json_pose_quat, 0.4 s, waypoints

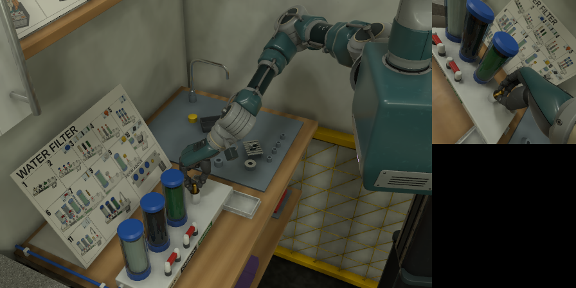R 460 -158 95, 4 5 -100, 99 15 4, 4, tips 15 36 124, 24 60 126, 6 50 125, -10 43 56, -22 42 51. Base. Camera 282 708 962, 10 -76 -64, -99 -12 -2
{"arm": {"position": [0.460, -0.158, 0.095], "rotation": [0.003, -0.651, -0.758, -0.031], "gripper": 0.004, "thumb": [0.015, 0.036, 0.124], "index": [0.024, 0.060, 0.126], "middle": [0.006, 0.050, 0.125], "ring": [-0.010, 0.043, 0.056], "little": [-0.022, 0.042, 0.051]}, "base": [0.000, 0.000, 0.000]}

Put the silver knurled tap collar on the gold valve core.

{"arm": {"position": [0.436, -0.187, 0.130], "rotation": [0.002, -0.655, -0.755, -0.028], "gripper": 0.036, "thumb": [0.015, 0.019, 0.124], "index": [0.023, 0.075, 0.125], "middle": [0.006, 0.073, 0.125], "ring": [-0.010, 0.041, 0.062], "little": [-0.022, 0.040, 0.056]}}
